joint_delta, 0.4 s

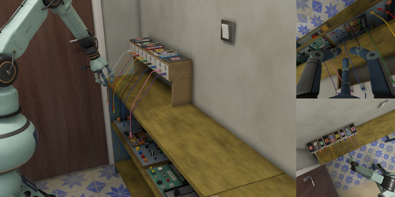R joints -37 38 96 -37 30 39, 491 311 882, 33 -3 -94, 84 47 27, 24, tips 0 -20 146, 17 10 147, -17 10 146. Torso joints 277. Base. Camera 1 -1342 1460, 37 85 -37, 91 -42 -5

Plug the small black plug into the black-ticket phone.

R518501502581466579501t500500500i500500500m499500500 B500500500
